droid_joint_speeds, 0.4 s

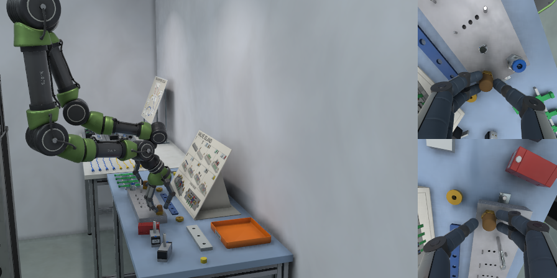R joints -24 -4 85 -9 -41 -166, 461 -60 860, 0 0 -100, -97 -26 0, 28, tips 0 -23 145, 12 22 147, -12 22 147. L joints -1 10 69 -24 -111 -39, 455 257 861, 0 -1 -100, -80 60 -1, 16, tips 0 17 146, 12 -16 147, -12 -16 146. Torso joints 812. Base. Camera 172 -1632 1453, 29 94 -21, 96 -29 0

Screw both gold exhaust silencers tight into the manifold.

[0.00, 0.00, 0.00, 0.00, 0.00, 0.00, 0.78, 0.000, 0.000, 0.000, 0.000, 0.000, 0.000, 0.000, 0.000, 0.000, -0.16, -0.31, 0.37, -0.57, 0.86, -1.43, 1.00, 0.000, -0.032, -0.016, 0.000, 0.019, -0.010, 0.000, 0.019, -0.008, 0.000, 0.000, 0.000, 0.000]
